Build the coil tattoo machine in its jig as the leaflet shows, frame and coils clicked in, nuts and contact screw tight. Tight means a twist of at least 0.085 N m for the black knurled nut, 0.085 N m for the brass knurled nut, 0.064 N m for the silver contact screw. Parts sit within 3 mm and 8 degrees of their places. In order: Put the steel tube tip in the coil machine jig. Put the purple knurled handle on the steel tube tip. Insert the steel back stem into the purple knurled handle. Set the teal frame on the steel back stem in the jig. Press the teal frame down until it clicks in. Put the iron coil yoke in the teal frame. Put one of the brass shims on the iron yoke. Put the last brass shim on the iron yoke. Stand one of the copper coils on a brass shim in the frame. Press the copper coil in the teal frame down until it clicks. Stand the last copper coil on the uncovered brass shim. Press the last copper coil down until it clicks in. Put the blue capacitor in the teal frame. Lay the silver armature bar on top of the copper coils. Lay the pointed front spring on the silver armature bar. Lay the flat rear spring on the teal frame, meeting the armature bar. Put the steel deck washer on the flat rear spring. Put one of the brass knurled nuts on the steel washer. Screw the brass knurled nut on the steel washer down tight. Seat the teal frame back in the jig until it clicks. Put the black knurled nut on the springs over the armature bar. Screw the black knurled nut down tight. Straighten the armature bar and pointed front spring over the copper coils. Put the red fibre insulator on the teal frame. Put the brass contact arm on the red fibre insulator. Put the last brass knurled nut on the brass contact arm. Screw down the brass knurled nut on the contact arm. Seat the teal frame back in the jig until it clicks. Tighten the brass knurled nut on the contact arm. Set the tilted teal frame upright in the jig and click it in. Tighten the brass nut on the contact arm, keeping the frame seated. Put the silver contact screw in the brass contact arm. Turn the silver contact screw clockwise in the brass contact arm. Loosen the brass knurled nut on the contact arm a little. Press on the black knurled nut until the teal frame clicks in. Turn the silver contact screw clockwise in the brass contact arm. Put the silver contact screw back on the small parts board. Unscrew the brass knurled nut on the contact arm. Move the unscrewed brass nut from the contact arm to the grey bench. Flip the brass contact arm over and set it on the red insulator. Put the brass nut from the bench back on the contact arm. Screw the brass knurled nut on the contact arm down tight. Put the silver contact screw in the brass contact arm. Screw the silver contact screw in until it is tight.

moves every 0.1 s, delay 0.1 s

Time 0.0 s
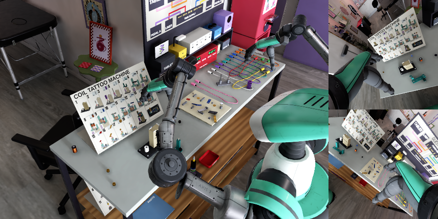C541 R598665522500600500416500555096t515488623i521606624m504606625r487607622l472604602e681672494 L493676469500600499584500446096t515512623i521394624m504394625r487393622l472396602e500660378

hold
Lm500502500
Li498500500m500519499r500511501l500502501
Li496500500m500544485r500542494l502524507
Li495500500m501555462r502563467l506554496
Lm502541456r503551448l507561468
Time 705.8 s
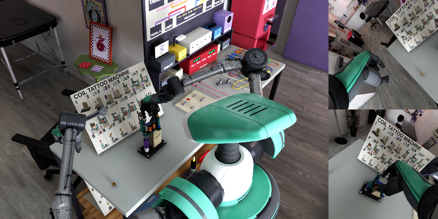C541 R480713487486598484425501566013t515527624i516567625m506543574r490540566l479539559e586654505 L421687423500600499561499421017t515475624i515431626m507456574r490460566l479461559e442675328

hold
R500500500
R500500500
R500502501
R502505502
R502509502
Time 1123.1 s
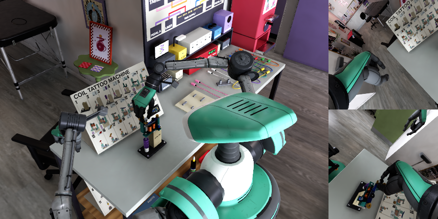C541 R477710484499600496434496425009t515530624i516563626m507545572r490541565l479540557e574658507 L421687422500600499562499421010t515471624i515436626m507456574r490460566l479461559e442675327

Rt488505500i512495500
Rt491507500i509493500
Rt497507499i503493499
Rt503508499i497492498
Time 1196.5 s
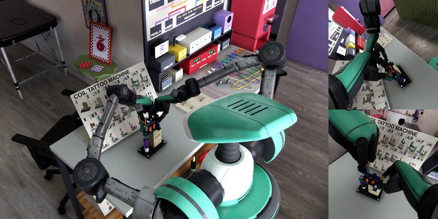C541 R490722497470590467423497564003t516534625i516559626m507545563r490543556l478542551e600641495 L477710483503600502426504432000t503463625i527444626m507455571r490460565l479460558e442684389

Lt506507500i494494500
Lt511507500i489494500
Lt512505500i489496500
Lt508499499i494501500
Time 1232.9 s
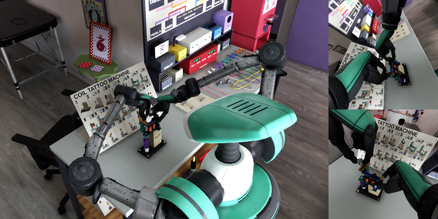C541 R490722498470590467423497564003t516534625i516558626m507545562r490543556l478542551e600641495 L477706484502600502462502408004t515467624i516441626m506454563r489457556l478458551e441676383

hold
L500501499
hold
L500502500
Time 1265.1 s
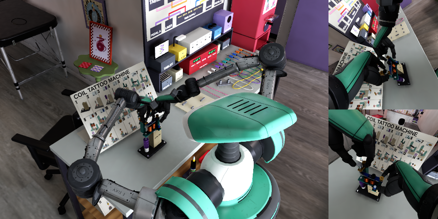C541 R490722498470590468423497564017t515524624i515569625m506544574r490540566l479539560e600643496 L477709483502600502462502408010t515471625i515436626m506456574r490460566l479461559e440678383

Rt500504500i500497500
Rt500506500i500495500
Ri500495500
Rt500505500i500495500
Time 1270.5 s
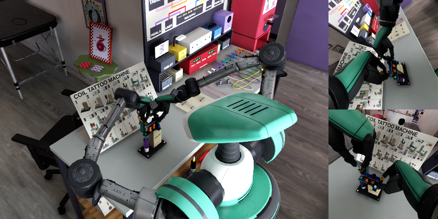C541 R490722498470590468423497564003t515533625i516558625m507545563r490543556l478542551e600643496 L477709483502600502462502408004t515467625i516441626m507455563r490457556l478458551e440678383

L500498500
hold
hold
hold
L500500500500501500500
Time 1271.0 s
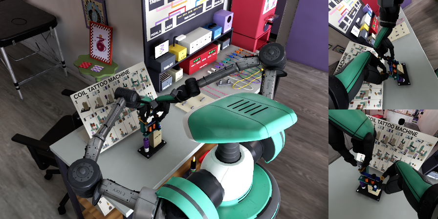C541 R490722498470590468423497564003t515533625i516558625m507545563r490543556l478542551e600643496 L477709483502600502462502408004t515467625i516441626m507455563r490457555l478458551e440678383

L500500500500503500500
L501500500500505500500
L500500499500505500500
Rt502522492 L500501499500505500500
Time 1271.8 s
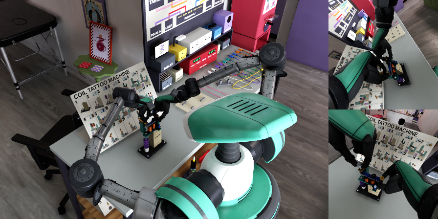C541 R490722498470590468423497564003t515533625i516558625m507545563r490543556l478542551e600643496 L477709483502600501452502413004t515467625i516441626m507455563r490457555l478458551e440679384

L500501500500505500500
L500500500500505500500
L500500500500506500500
L500500500500505500500
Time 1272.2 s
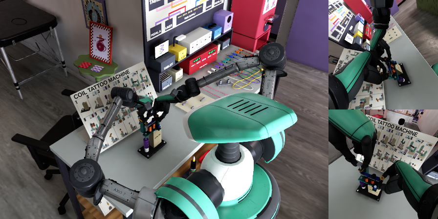C541 R490722498470590468423497564003t515533625i516558625m507545563r490543556l478542551e600643496 L477709483502600501445502416004t515467625i516441626m507455563r490457555l478458551e441681385

L500501499500505500500
L500500499500505500500
L500500500500506500500
Lt503489496
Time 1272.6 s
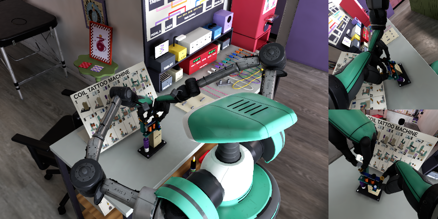C541 R490722498470590468423497564003t515533625i516558625m507545563r490543556l478542551e600643496 L477709483502600501439502421004t515467625i516441626m507455563r490457555l478458551e441682386

L500500500500502500500
hold
hold
Lt500490497
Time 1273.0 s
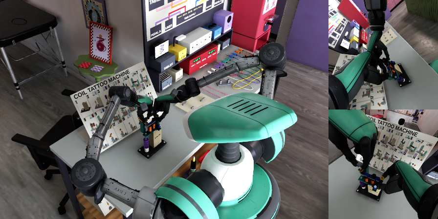C541 R490722498470590468423497564003t515533625i516558625m507545563r490543556l478542551e600643496 L477709483502600501436502423004t517467624i516441626m507455563r490457555l478458551e441682387

L500500500
L500501500
hold
L500501499
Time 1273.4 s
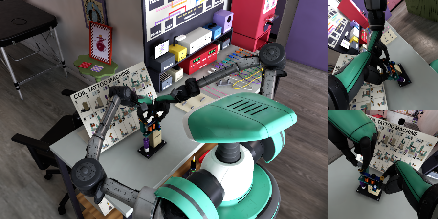C541 R490722498470590468423497564003t515533625i516558625m507545563r490543556l478542551e600643496 L477710483502600501436502423004t517467624i516441626m507455563r490457555l478458551e441682387

hold
hold
L500501500
hold
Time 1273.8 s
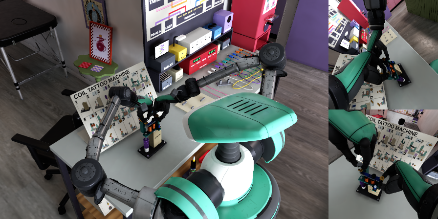C541 R490722498470590468423497564003t515533625i516558625m507545563r490543556l478542551e600643496 L477710483502600501436502423004t516467624i516441626m507455563r490457555l478458551e441682387

hold
hold
L500500500500506500500
L500500500500512500500
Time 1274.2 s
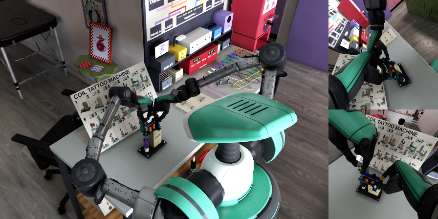C541 R490722498470590468423497564003t515533625i516558625m507545563r490543556l478542551e600643496 L477710483502600501436502423004t516467624i516441626m507455563r490457555l478458551e441682387

L500500500500515500500
L500500500500515500500
L500501500500515500500e505498510
L500501500500515500500
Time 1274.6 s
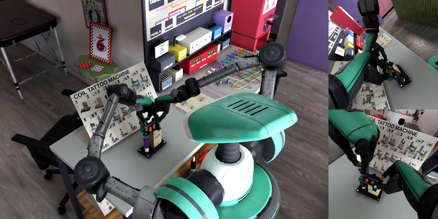C541 R490722498470590468423497564003t515533625i516558625m507545563r490543556l478542551e600643496 L477710483503600501423503436004t516467624i516441626m507455563r490457555l478458551e443684391

L500500500499515500500
L500500500499515500500
L500501500500514500500
L500501499500513500500
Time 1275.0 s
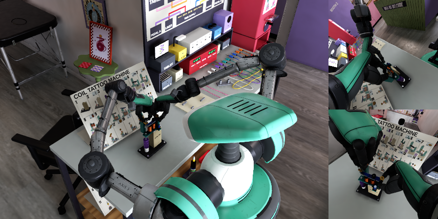C541 R490722498470590468423497564003t515533625i516558625m507545563r490543556l478542551e600643496 L477710483503600500412502453004t516467624i516441626m507455563r490457555l478458551e446683395

L500501499500509500500
hold
hold
hold
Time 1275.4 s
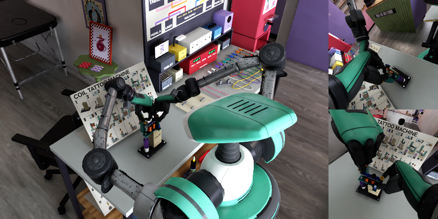C541 R490722498470590468423497564003t515533625i516558625m507545563r490543556l478542551e600643496 L478710483503600500406503465004t516467624i516441626m507455563r490457555l478458551e448684398

Rt503522492i503482493 L500500500
hold
hold
L500500500
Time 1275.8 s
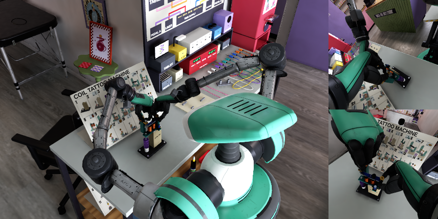C541 R490722498470590468423497564003t515533625i516559625m507545563r490543556l478542551e600643496 L478710483503600500406503465004t516467624i516441626m507455563r490457555l478458551e448684399

L500499500
hold
L500499500
L500498500
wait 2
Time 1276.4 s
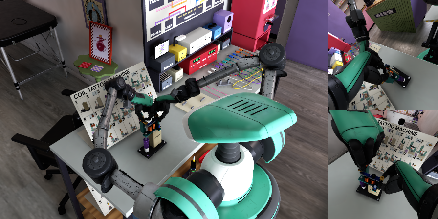C541 R490722498470590468423497564003t515533625i516559625m507545563r490543556l478542551e600643496 L478709483503600500406503465004t516467624i516441626m507455563r490457555l478458551e448683399

hold
hold
L500499500500493500500
L500499500500486500500
L499499499500481500500
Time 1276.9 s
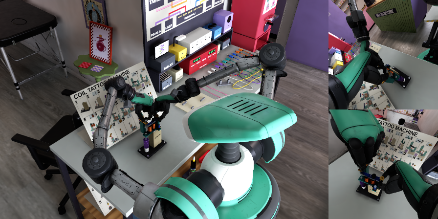C541 R490722498470590468423497564003t515533625i516558625m507545563r490543556l478542551e600643496 L478709483503600500407502462004t516467624i516441626m507455563r490457555l478458551e447683398

L499499499500481500500t500491498i502512496
L499499499500481500500
L500499500501482500500e492495484
L500500500501482500500t501489497i501511496
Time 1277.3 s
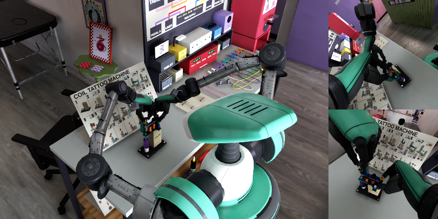C541 R490722498470590468423497564003t515533625i516558625m507545563r490543556l478542551e600643496 L477709483502600500420502440004t516467624i516442626m507455563r490457555l478458551e444683392

L500499500500483499500
L499499500500489499500
L499500500500495500500
hold
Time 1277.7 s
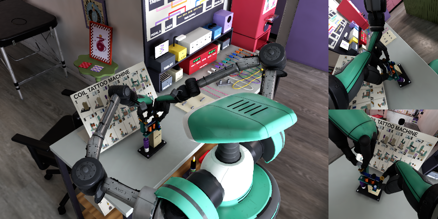C541 R490722498470590468423497564003t515533625i516559625m507545563r490543556l478542551e600643496 L477709483503600501436503423004t516468625i516442626m507455563r490457555l478458551e441682387

hold
hold
L501499500
hold
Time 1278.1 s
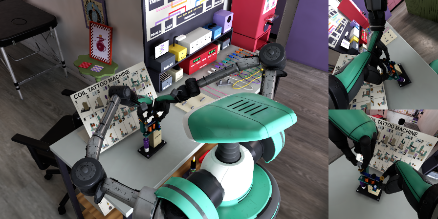C541 R490722498470590468423497564003t515533625i516559625m507545563r490543556l478542551e600643496 L477709483503600501436503423004t516468625i516442626m507455563r490457555l478458551e441682387

hold
L500500500
hold
hold
L501500501
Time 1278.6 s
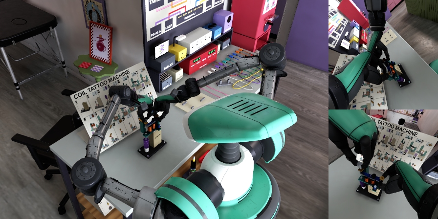C541 R490722498470590468423497564003t515533625i516559625m507545563r490543556l478542551e600643496 L478709483503600501436503423004t516468625i516442626m507455563r490457555l478458551e442681387

hold
hold
hold
L501499501
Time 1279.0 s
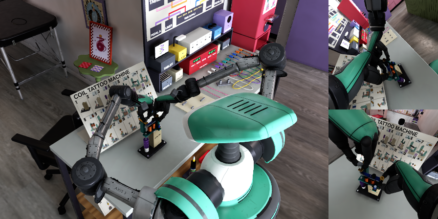C541 R490722498470590468423497564003t515533625i516559625m507545563r490543556l478542551e600643496 L478709484503600501436502423004t516468625i516442626m507455563r490457555l478458551e442681387

L501499502
hold
hold
hold
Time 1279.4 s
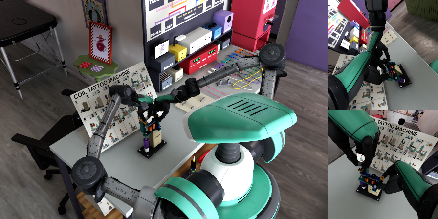C541 R490722498470590468423497564003t515533625i516558625m507545563r490543556l478542551e600643496 L478709484502600501436502423004t516468625i516442626m507455563r490457555l478458551e442681388

L500500499
hold
L499500498
L498500498
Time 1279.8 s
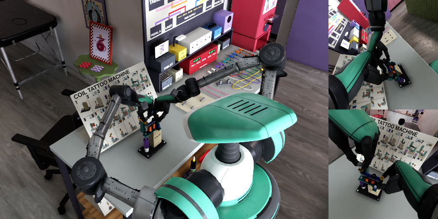C541 R490722498470590468423497564003t515533625i516559625m507545563r490543556l478542551e600643496 L478709484502600501436502423004t516468625i516442626m507455563r490457555l478458551e442681388

hold
hold
hold
L500499500500495500500
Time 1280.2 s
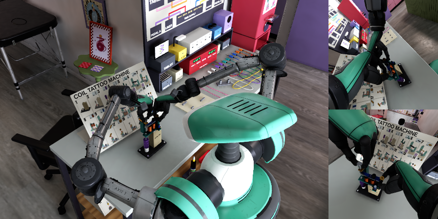C541 R490722498470590468423497564003t515533625i516559625m507545563r490543556l478542551e600643496 L477709483503600501436503423004t516468625i516442626m507455563r490457555l478458551e441682387

L500498500500490500500
L500497500500487500500
L500497499500486500500
L500497499500486500500e498490492
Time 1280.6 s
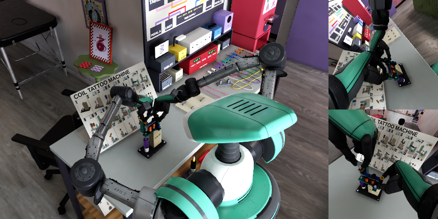C541 R490722498470590468423497564003t515533625i516559625m507545563r490543556l478542551e600643496 L477708483502600501447502415004t516468625i516442626m507455563r490457555l478458551e441680385

L500498500500488500500
L499498500501492500500
hold
hold
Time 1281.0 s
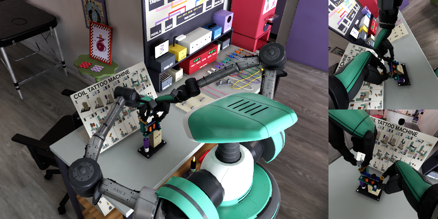C541 R490722498470590468423497564003t515533625i516559625m507545563r490543556l478542551e600643496 L477708483502600502460503408004t516468625i516442626m507455563r490457555l478458551e440677383

hold
hold
L501498500
L500497500
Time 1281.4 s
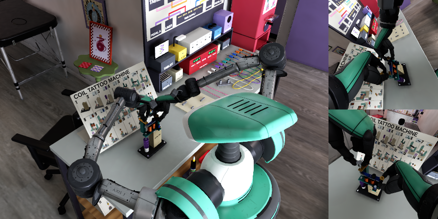C541 R490722498470590468423497564003t515533625i516559625m507545563r490543556l478542551e600643496 L477708483502600502460503408004t516468625i516442626m507455563r490457555l478458551e440677383

L500495500
L500496500
L500496500i502509497
L500496500
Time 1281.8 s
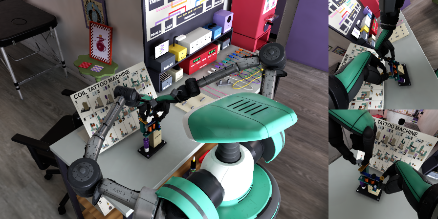C541 R490722498470590468423497564003t515533625i516559625m507545563r490543556l478542551e600643496 L477706483502600502460503408004t516468625i516442626m507455563r490457555l478458551e440677383

hold
hold
hold
Lt502488497i501510497
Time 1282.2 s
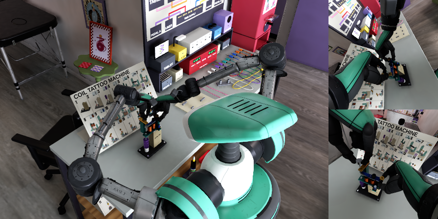C541 R490722498470590468423497564003t515533625i516559625m507545563r490543556l478542551e600643496 L477705483502600502460503408004t516467625i517442626m507455563r490457555l478458551e440677383

L499500499
L499501499
L499502500
hold
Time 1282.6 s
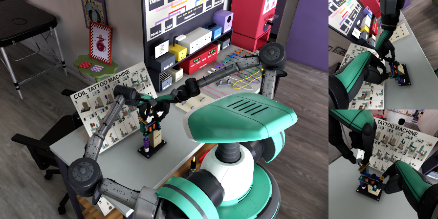C541 R490722498470590468423497564003t515533625i516559625m507545563r490543556l478542551e600643496 L477706483502600502460503408003t516466625i516441626m507455563r490457555l478458551e440677383

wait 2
L500501499
hold
L500502500
L500502500
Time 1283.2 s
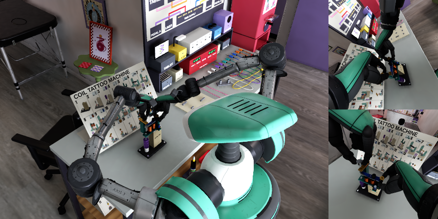C541 R490722498470590468423497564003t515533625i516559625m507545563r490543556l478542551e600643496 L477706483502600502460503408003t516466625i516441626m507455563r490457555l478458551e440677383

L500502500
Rt502523491 L499502500
L500502500
L500502500
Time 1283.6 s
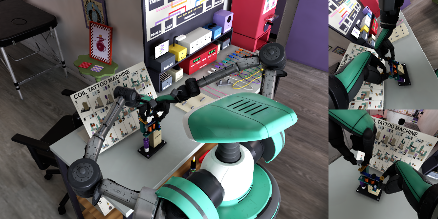C541 R490722498470590468423497564003t515534624i516559625m507545563r490543556l478542551e600643496 L477707483502600502460503408003t516466625i516441626m507455563r490457555l478458551e440678383

L500502500
L500502500
L500502500
L500502500
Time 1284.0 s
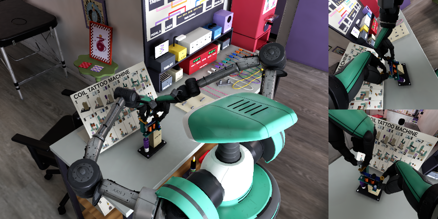C541 R490722498470590468423497564003t515534624i516559626m507545563r490543556l478542551e600643496 L477708483502600502460503408003t516466625i516441626m507455563r490457555l478458551e440678383

L499502500
L500502500
hold
hold
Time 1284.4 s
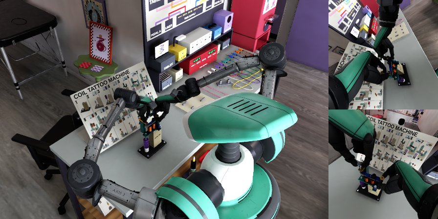C541 R490722498470590468423497564003t515534624i516559626m507545563r490543556l478542551e600643496 L477709483502600502460503408003t516466625i516441626m507455563r490457555l478458551e440678383

L500500500
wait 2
Lt502480492i503521491m500500501r500501502l501501501
L500501500r500501501
Lt501493498i502507498r500499500l500500501
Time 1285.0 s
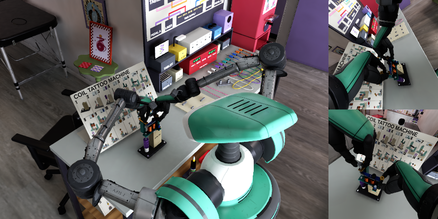C541 R490722498470590468423497564003t515534624i516559626m507545563r490543556l478542551e600643496 L477709483502600502460503408003t516466624i516441626m507455563r490457556l478459551e440679383

Lt500501500i500499500m500500499r500499499l500499499
Lt500502500i500498500m500500499
Lt500502500i500498500r500500499
Lt500502500i500497500
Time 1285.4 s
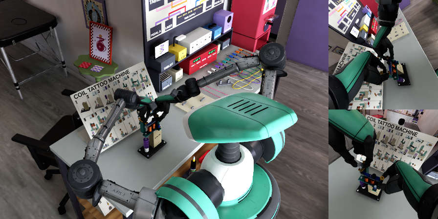C541 R490722498470590468423497564003t515534624i516559626m507545563r490543556l478542551e600643496 L477710483502600502460503408007t516469625i516439626m507455563r490457556l478458551e440679383

Lt500505500i500494500m500500502r500501501l500501501
Lt499506500i499493500r500502504l501502503
Lt499504500i499496500m500501507r500503505l501502506
Lm500501504r500501506l501501504
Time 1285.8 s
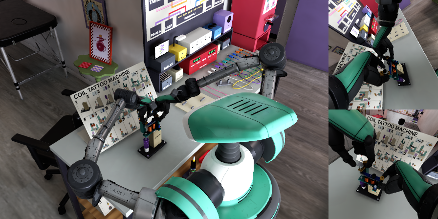C541 R490722498470590468423497564003t515534624i516559626m507545563r490543556l478542551e600643496 L477710483502600502460503408015t516474625i515433626m507455564r490459558l478459553e440679383

Lm499501507
Lm499500505r500500502l500500502
Lm500500505r500500502
Lt500499500i500501499r500500502
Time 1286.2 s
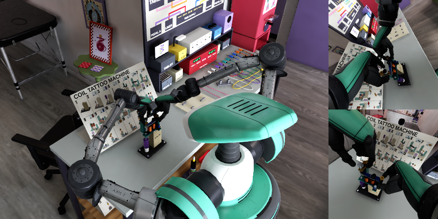C541 R490722498470590468423497564003t515534624i516559626m507545563r490543556l478542551e600643496 L477710483502600502460503408015t515474625i515432626m506457572r490459563l478460557e440679383

Lr500500502l500500502
Lr500500502
hold
Ll501501501
L499500499500501500500
L499501499501502500500
L499501499501503499500
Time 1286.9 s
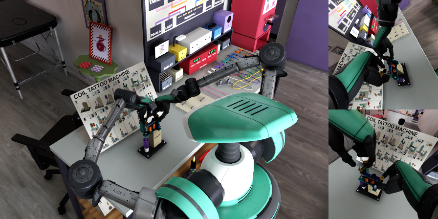C541 R490722498470590468423497564003t515534624i516559626m507545563r490543556l478542551e600643496 L477710483502600503459503409014t515474625i515433625m507457574r490459566l479461560e440679382

L500502500502503499500
L500502500502503499500
L500503499502503499500
L499502499502503499500
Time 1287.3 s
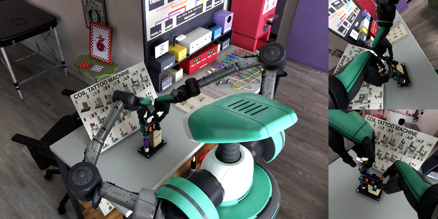C541 R490722498470590468423497564003t515534624i516559626m507545563r490543556l478542551e600643496 L477710483503600505455506411014t515474625i515433625m507457574r490459566l479461560e440680382

L499502500502503499500
L500502500502503499500
L500502500502503499500
L500502500502502499500
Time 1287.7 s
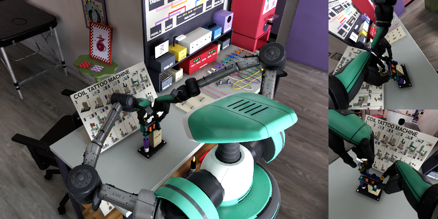C541 R490722498470590468423497564003t515534624i516559626m507545563r490543556l478542551e600643496 L477711483505600508452509413014t515474625i515433625m507457574r490459566l479461560e439683381

L500503500502502499500
L501503500503502498500
L501503500503502498500
L500503500503502498500
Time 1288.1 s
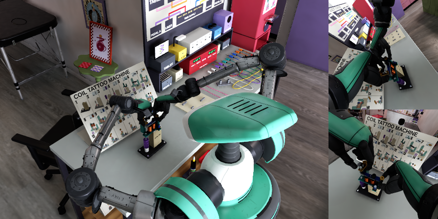C541 R490722498470590468423497564003t515534624i516559626m507545563r490543556l478542551e600643496 L478712483507599511449513415014t515474625i515433625m507457574r490459566l479461560e439685380

L500503501502502499500
L500502501502502499500e499500497
Le500498500
hold
